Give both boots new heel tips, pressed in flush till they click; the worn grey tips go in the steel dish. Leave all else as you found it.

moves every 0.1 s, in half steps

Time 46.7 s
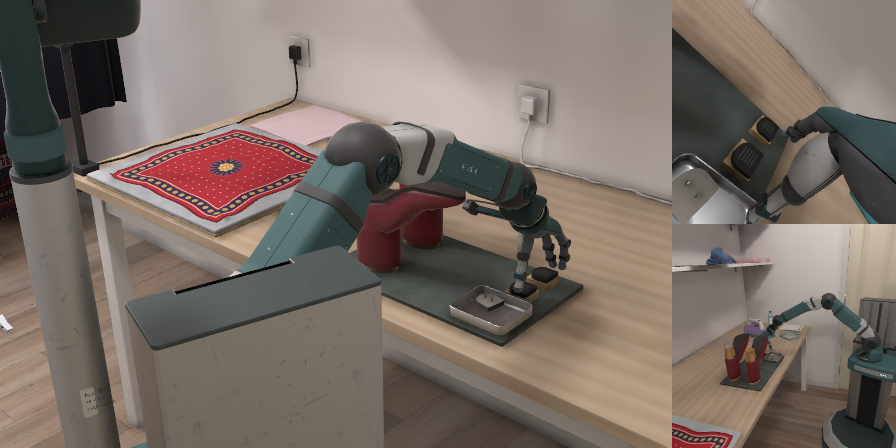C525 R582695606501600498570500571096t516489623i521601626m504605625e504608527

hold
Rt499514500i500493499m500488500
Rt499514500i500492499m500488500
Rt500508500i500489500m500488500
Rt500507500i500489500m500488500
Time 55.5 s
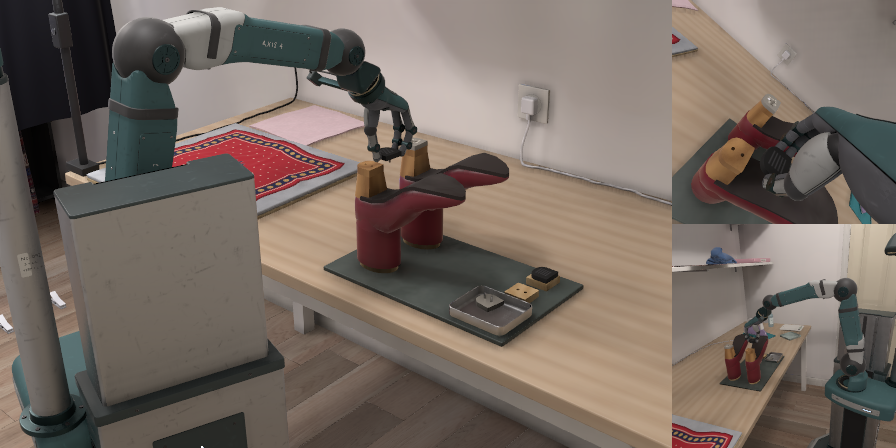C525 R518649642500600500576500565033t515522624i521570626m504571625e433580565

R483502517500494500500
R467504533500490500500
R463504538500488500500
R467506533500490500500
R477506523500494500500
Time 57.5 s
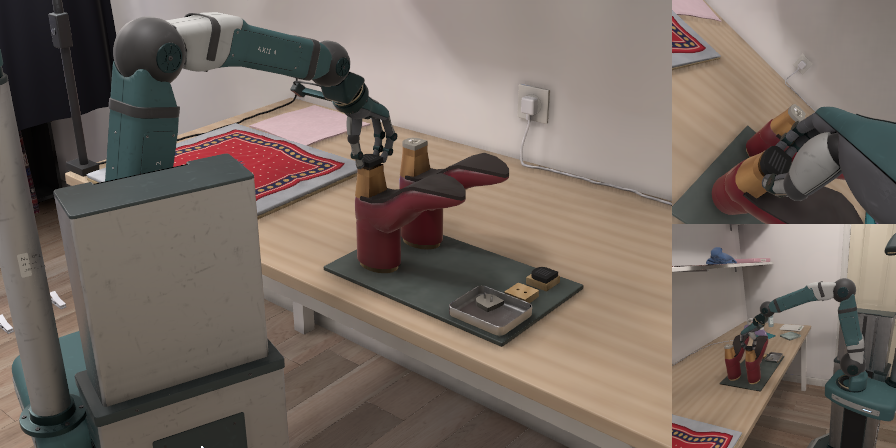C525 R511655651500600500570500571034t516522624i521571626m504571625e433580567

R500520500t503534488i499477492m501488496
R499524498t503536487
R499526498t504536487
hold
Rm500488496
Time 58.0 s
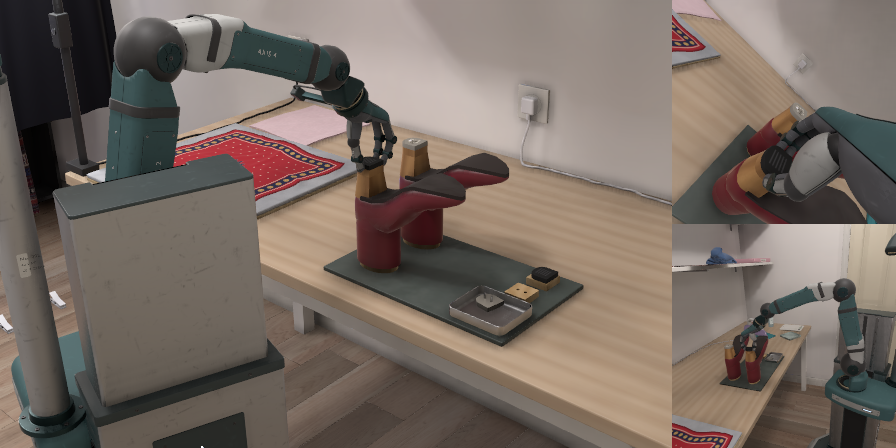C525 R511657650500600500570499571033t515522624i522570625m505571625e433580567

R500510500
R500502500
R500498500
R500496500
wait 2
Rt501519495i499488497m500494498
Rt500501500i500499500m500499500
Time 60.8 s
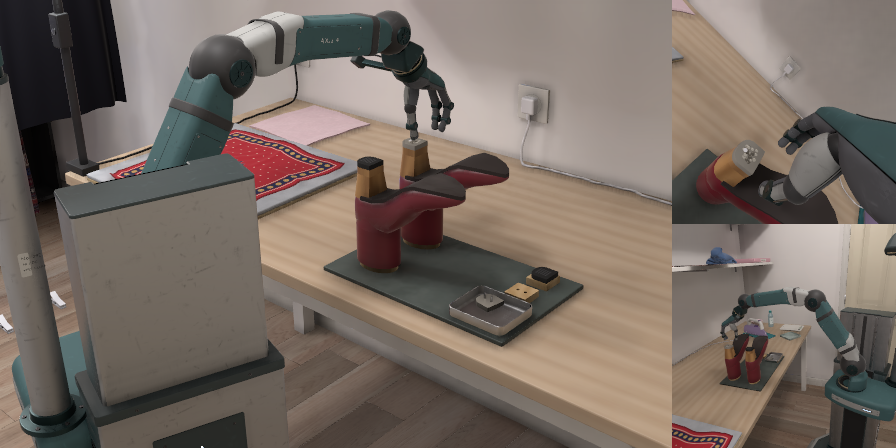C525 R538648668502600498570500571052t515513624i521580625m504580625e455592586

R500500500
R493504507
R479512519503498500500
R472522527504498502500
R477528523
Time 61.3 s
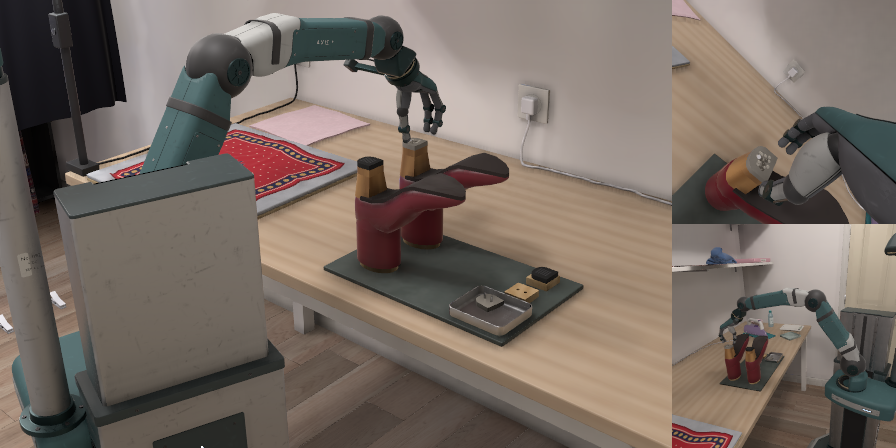C525 R534651672501600499570500572052t515513624i521580625m504580625e453592587

R486530515
R493526507
R497518502
R498506501500500500500
hold
hold
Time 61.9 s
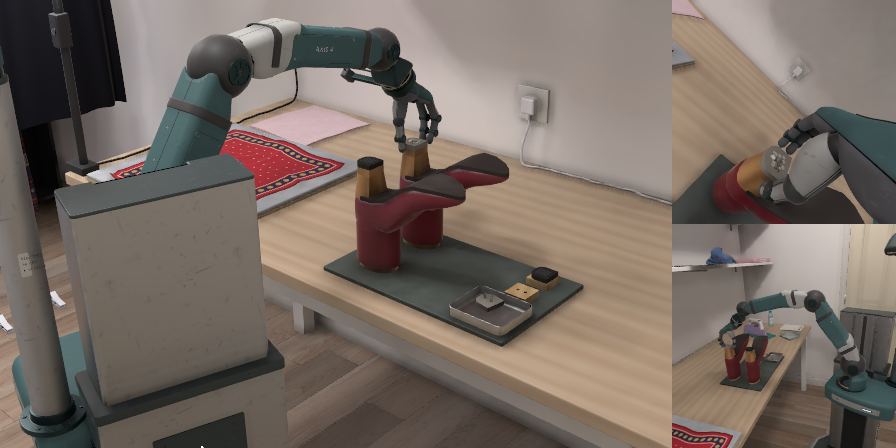C525 R533656674501600500570500572052t515513624i521580625m504580625e453592588

R500500500
Rt500505500i500495500m500495500
hold
Rt500505500i500495500m500495500
Rt500504500i500495500m500495500
Rt500504500i500495500m500495500
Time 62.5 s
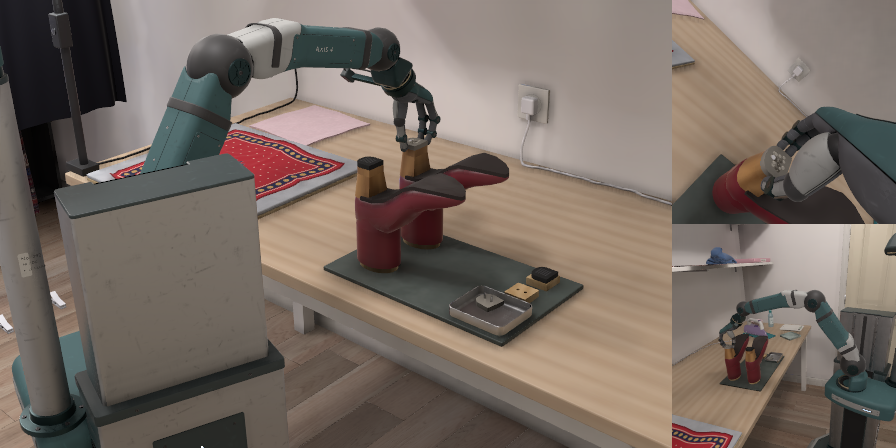C525 R533656674501600500570500572040t515519624i521574626m504574626e453592588

Rt500504500i500495500m500498500
Rt500504500i501500500m500500499
Rt500505499i500496499m500497499
Rt501515497i500488497m500493498
Rt502524493i499481495m501489497
R499498498t502527492i499480495m501489497
R499494498t502527492i499480495m500489497
R500492500
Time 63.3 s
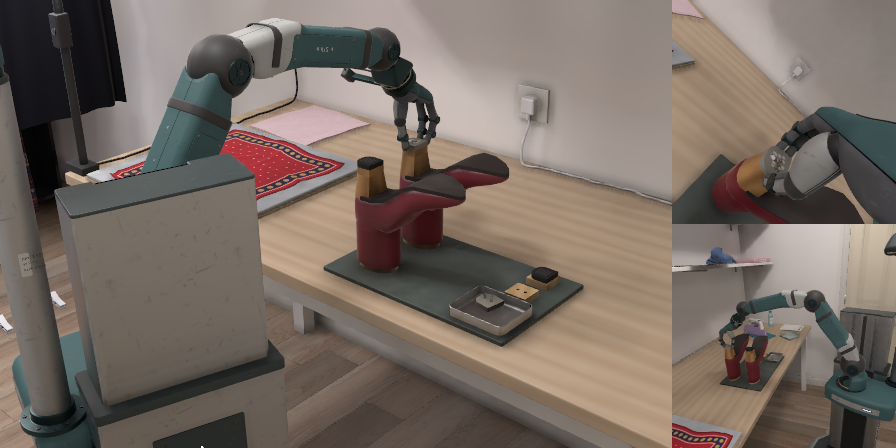C525 R533656674501600500570500572034t515523624i521571625m504572625e453592588

R500488500
R499486498
hold
hold
hold
R499488498
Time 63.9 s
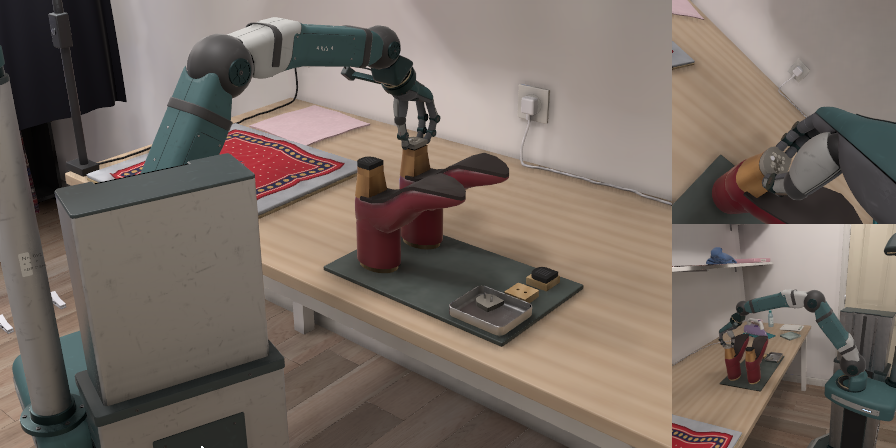C525 R533655674501600499570500572034t515522624i521571626m504572625e453592588

R499486498
R499486498
R499494498
R500500500
hold
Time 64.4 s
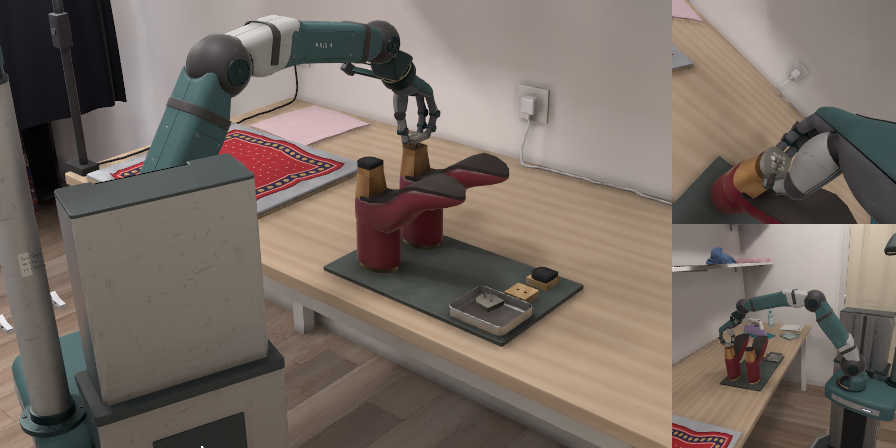C525 R533653674501600500570500572034t515522624i521571626m503571625e453592588

hold
R500484500t502526492i500482495
R498468497502500499500t502525492i500483495m501491497
R487458485509500491500t502524493i500484495
R475460471516500484500
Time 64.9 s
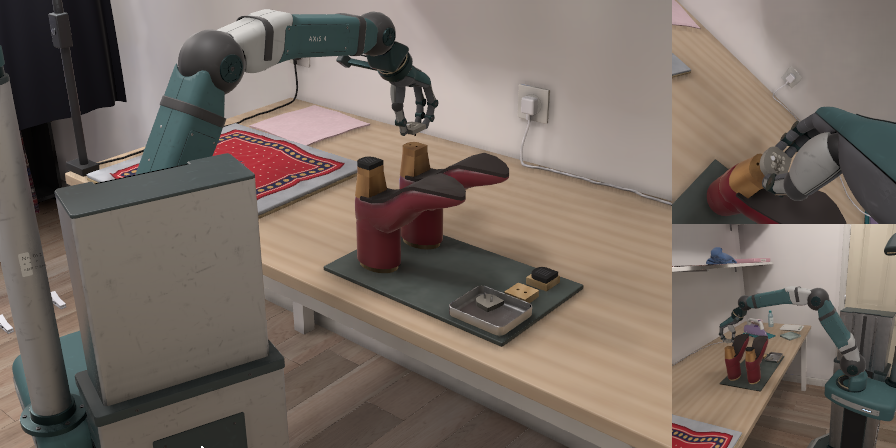C525 R531646672505600504570494572034t515522624i522571625m504571625e451590585

R466472463521500481500t502523494i499485496m500492498
R462486460524502478500
R461494459525502477500
R460494457524500475500
R461494459523500477500t502522494
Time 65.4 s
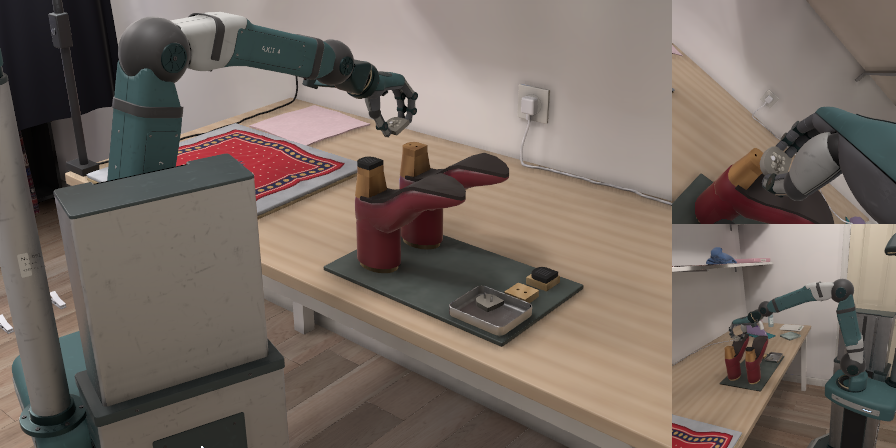C525 R522642662526593525565464566034t515522624i521571625m504571625e434581568

R461496459523500477500
R463496458524502478500
R465496461522502479500
R479498478512500486500
R493500493504500495500
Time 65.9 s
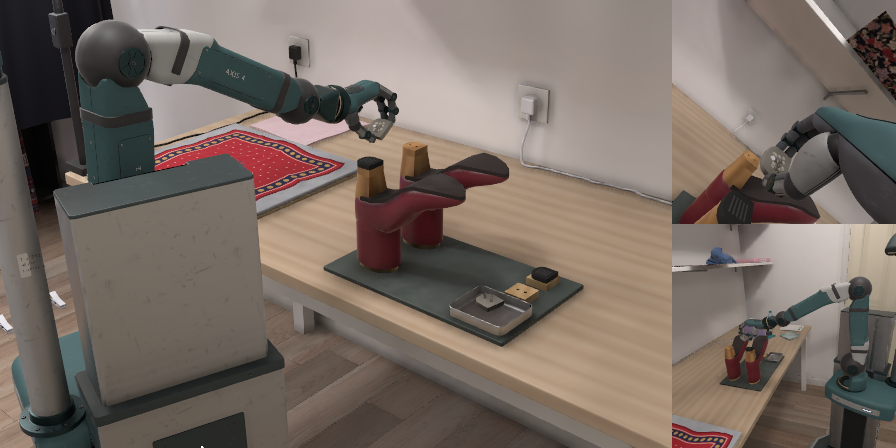C525 R515641654541582540558443558034t515522624i521571625m504571625e422579557

hold
hold
hold
B494500500
B484500500
B472500500
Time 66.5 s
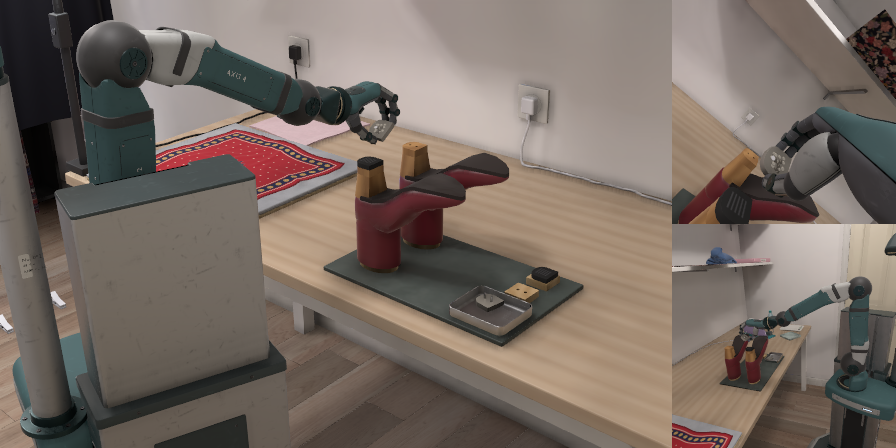C525 R516641651541582540558443558034t515522624i521571625m504571625e424579554

B462500500
B452500500
B444500500
B438500500
B435500501
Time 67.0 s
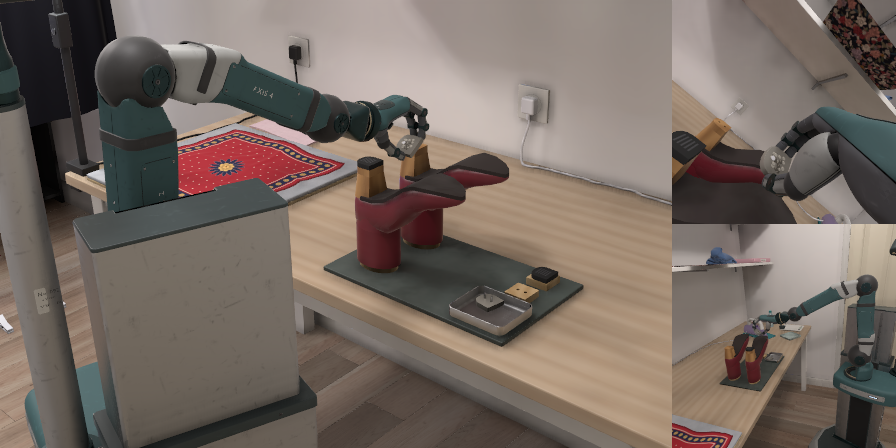C525 R528641628541582540558443558034t515522624i521571625m504571625e436579531

B433500501
B433500500
B435500500
B440500500
B446500500
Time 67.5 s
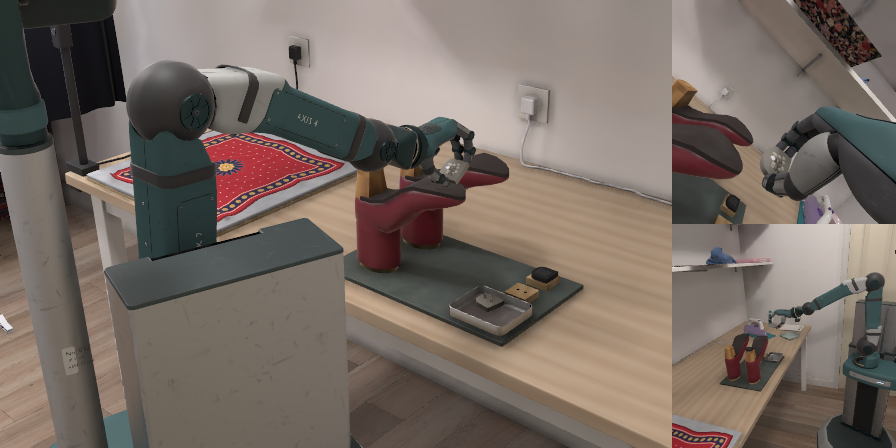C525 R544641597541582540558443558034t515522624i521571625m504571625e451579500

B454500500
B464500500
B475500500
B486500500
hold
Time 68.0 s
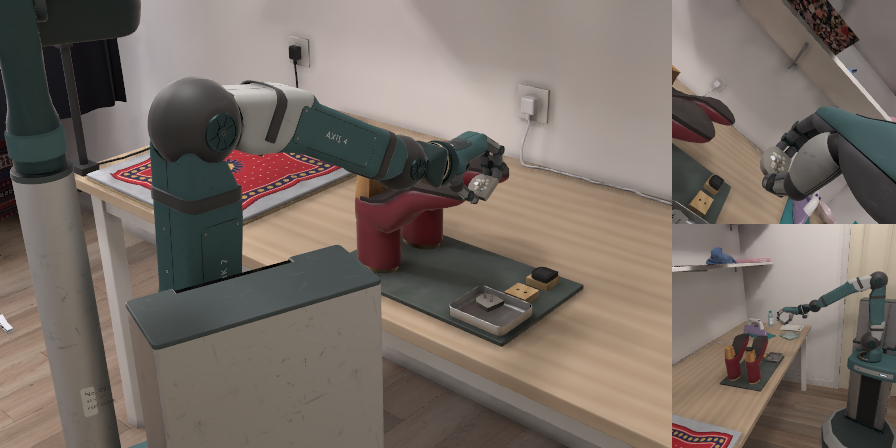C525 R552641582540582540558443558034t515522624i521571625m504571625e459579485

hold
hold
hold
hold
hold
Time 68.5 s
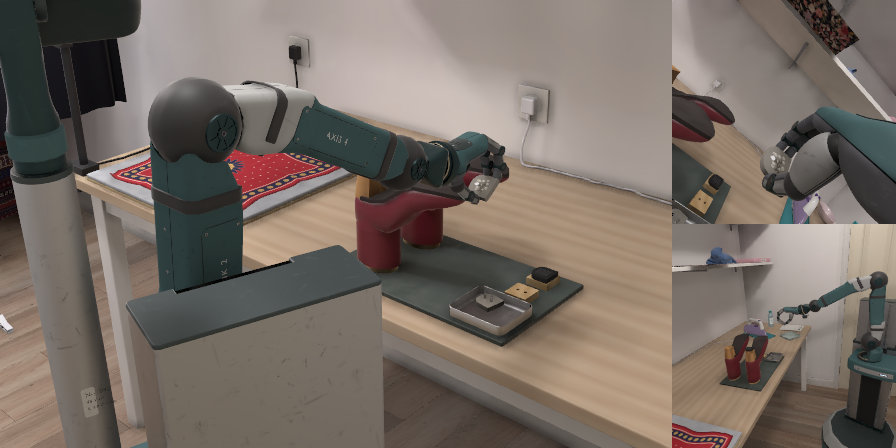C525 R552641582541582540558443558034t515522624i521571625m504571625e459579484

R507528507495500503500
R516560513493500507500
R523584518491502511500
R525594519489502512500
R527598520486500512500
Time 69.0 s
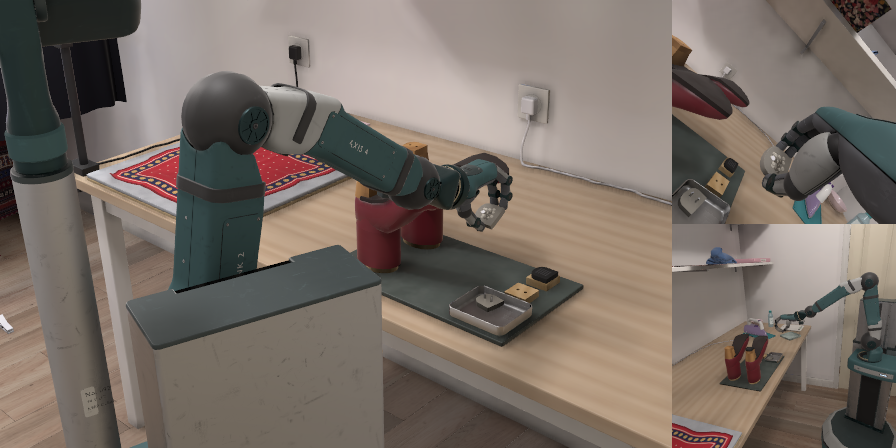C525 R556657585535587534562451561034t515522624i521571625m504571625e469580494

R528602522486500512500
R527602520488500514500
R525600519489502512500
R523600515490500510500
R519600513493500507500
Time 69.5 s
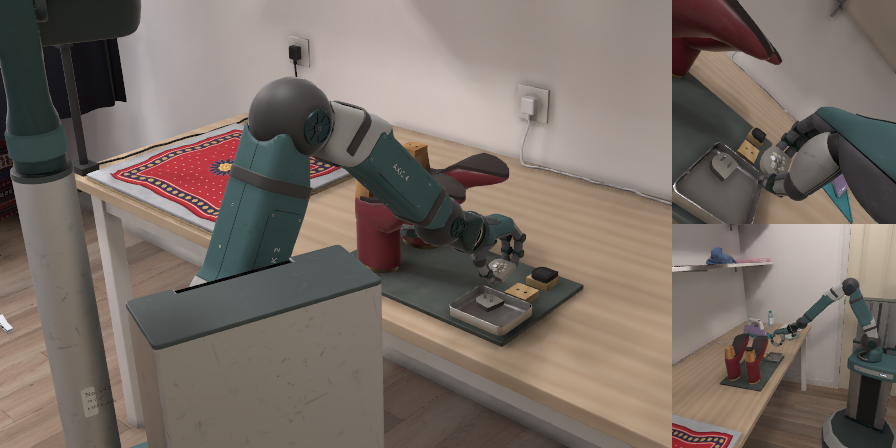C525 R562685590524594524567466566034t515522624i521571625m504571625e485587509

R514588510496500505500
R510572507
R505552504498500501500
R502534503
R501516502
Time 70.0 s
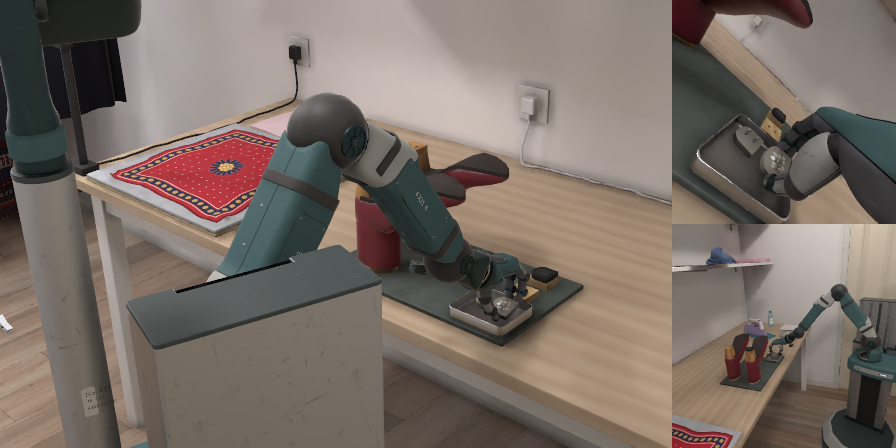C525 R565702592522595521568470566034t515522624i521571625m504571625e494595518

hold
hold
Rt502517496i499489497m500494498
Rt501506499i500496499m500498499
Rt500499500i500501500m500501500
Rt499497500i500503500m500503500
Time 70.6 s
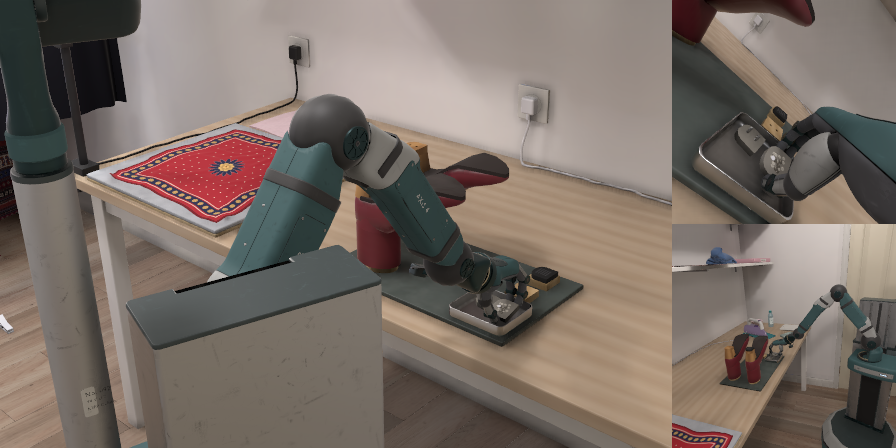C525 R565703592522595521568469566036t516520624i521572625m504572625e494595518

Rt500495500i500505500m500505500
Rt499493500i500508500m500508500
Rt499492500i500506500m500505500
Ri500503500
R499500498t499494500
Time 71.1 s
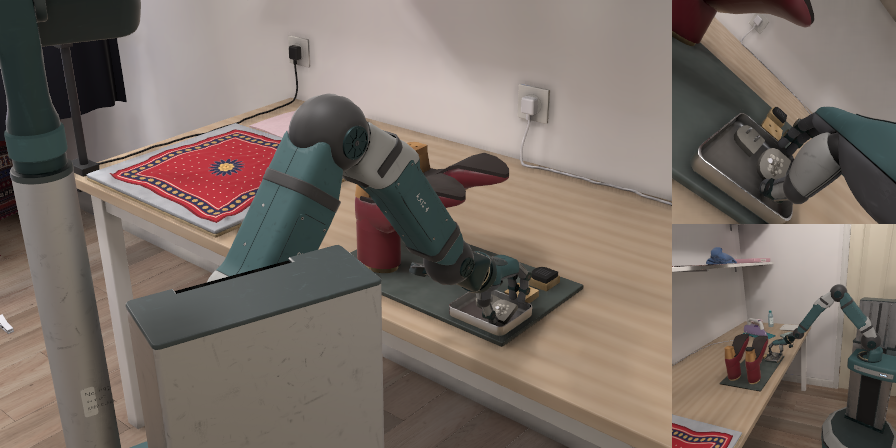C525 R565703592522595521568469566049t515515624i521580625m504579625e494595518

R499482498
R501460502
R515440514497500502500t500501500
R532440529493500505500t501503500
R552466546488500511500
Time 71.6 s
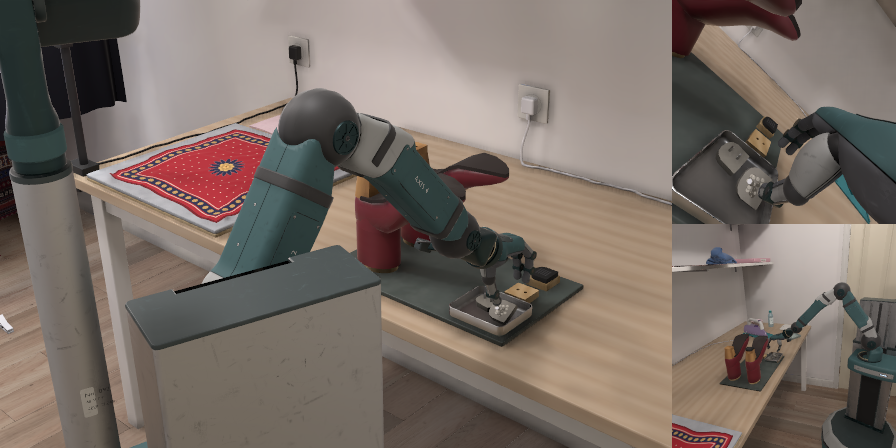C525 R568692595520596519569472567052t515512624i521580625m504579625e492593516

R568494558485500513500
R575512565483500514500
R575514565486500515500t500501500
R570512561485500513500
R565512557486498512500
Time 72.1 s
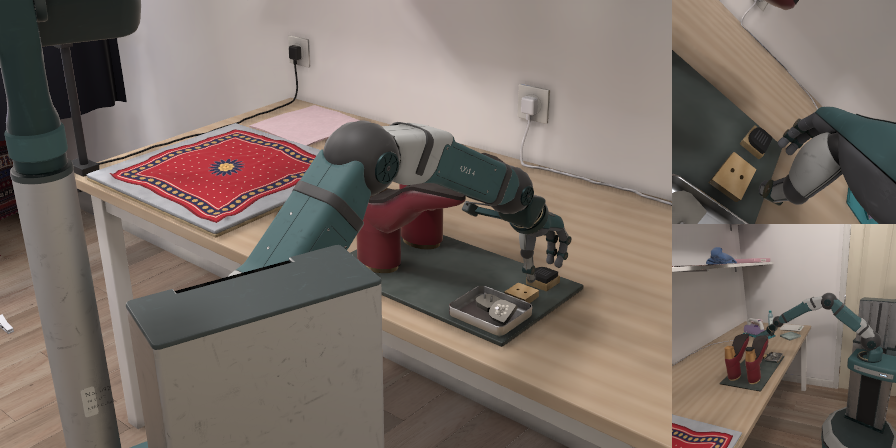C525 R586693610506600504571492570051t515514624i521580625m504579625e506610529

R552510546490500510500
R537508532495500506500
R520502518
hold
hold
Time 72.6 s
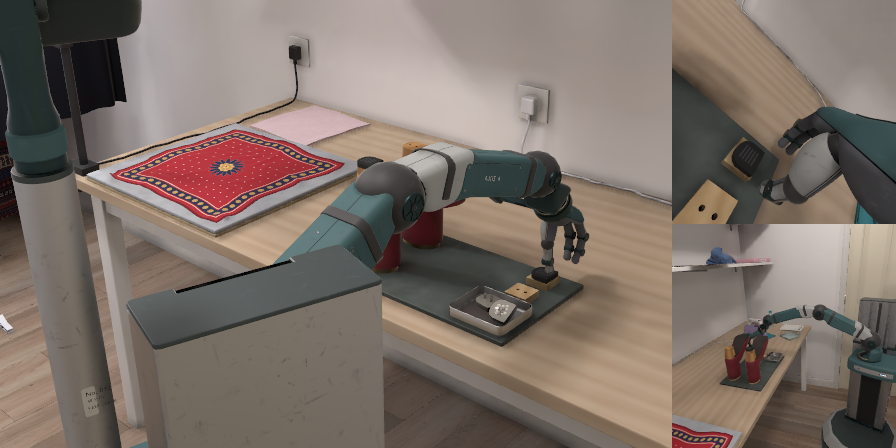C525 R594695618501600499571500570050t515514624i521580625m504579625e513625535

hold
R486508512
R473518524501498502500
R472526527501498502500
R481530518
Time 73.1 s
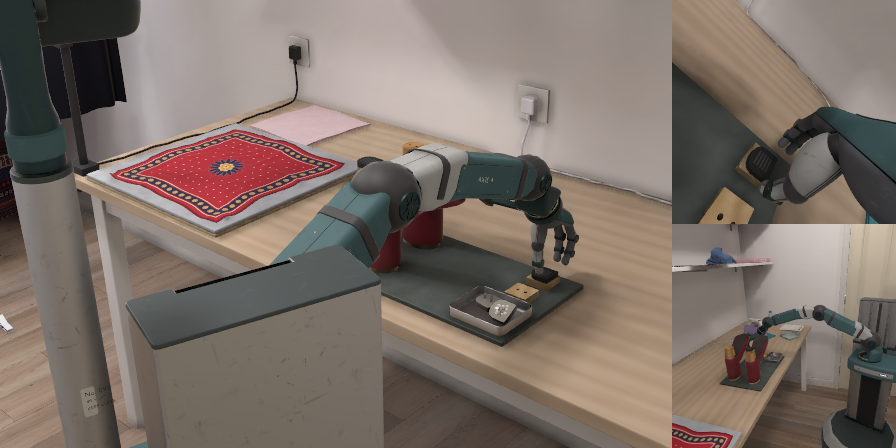C525 R590698622500600500570500571050t515514624i521580625m504579625e512626537

R490528510501500502500
R495522503
R498512501
hold
hold
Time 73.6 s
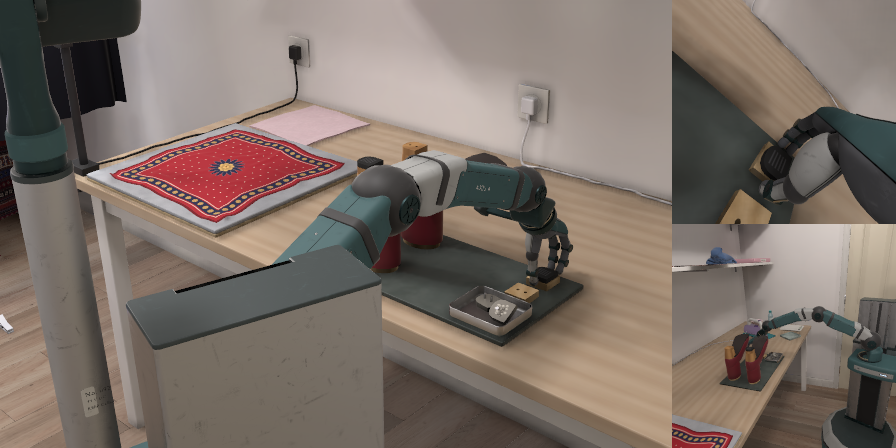C525 R588703623500600500570500571050t515514624i521580625m504579625e512627538

hold
Rt500505500i500495500m500495500
hold
Ri500495500m500495500
Rt500504500i500495500m500495500
Ri500495500m500495500
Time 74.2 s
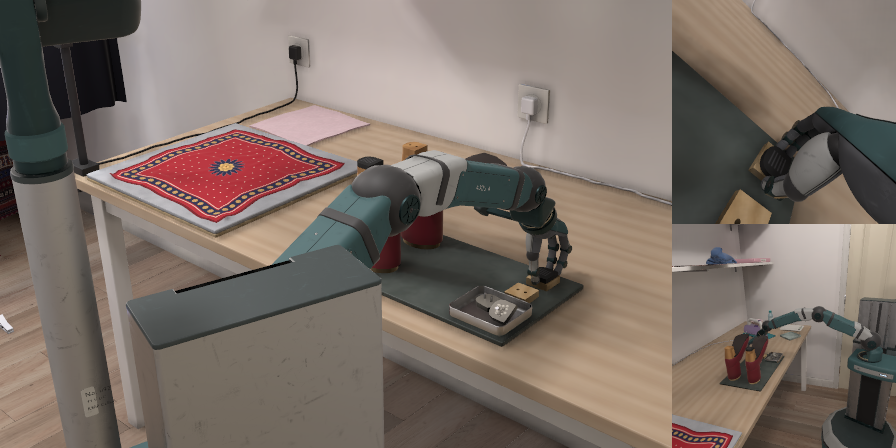C525 R588703623500600500570500571039t515519624i521573625m504573626e512627538

Rt500503500i500495500m500499500
Ri500498500m500498500
Rt500507499i500496499m500497499
R500494500t500509499i500494499m501495499
R500482500t500510499i500493499
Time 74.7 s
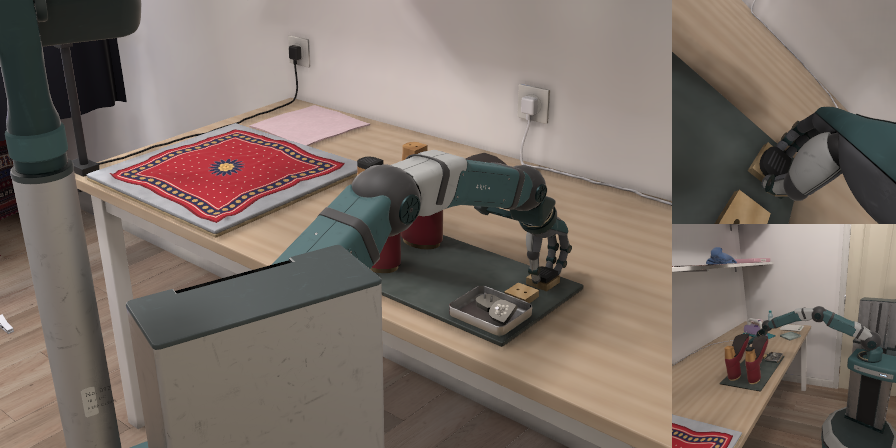C525 R589702623500600500570500571036t515521624i521571625m504572626e512627538

R502464499t501510498i500493499m500495499
R505446494t501512498i500492499m500494499
R513430484502502499500t501514497i500491498
R518416470503506498500t501515497m500494498
R511408460509506491500t501516497i499490498m500494498
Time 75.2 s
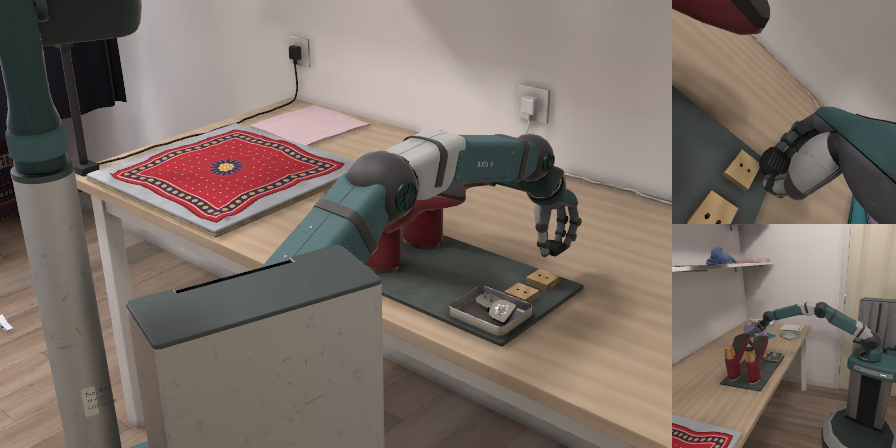C525 R592685619502600502572497569034t515521624i522570626m504571626e510621535

R492410454515504482500
R475414451520502476500t502518496i499489497m500493498
R465420451523502474500
R464424452523502474500t502520495i500488497
R465424454523502474500
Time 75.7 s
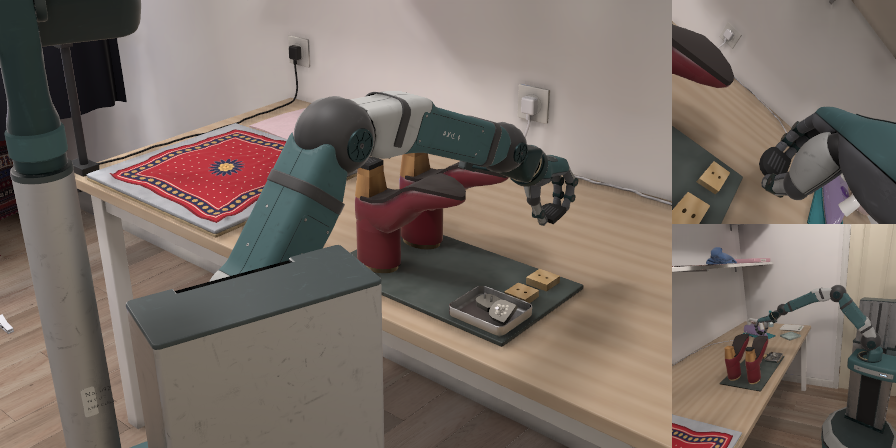C525 R585663607524595522569468564034t516521624i521570625m504570626e496596518

R465424454523502474500t501522494i500487496m501492497
R465426454523502474500
R467430457522502475500t502523493i499486496
R471438462521502478500
R480456472516502484500
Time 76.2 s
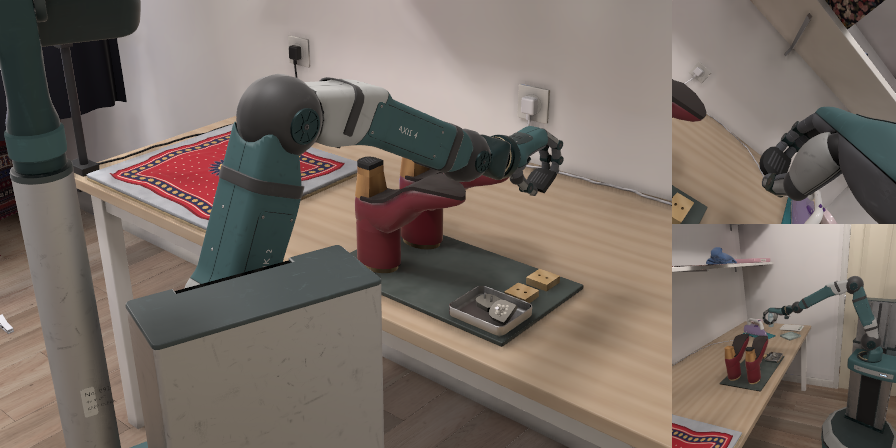C525 R577644596544580540560440553033t516522624i521570625m504570625e481584504

R491480487
hold
R501500502
hold
B503500500
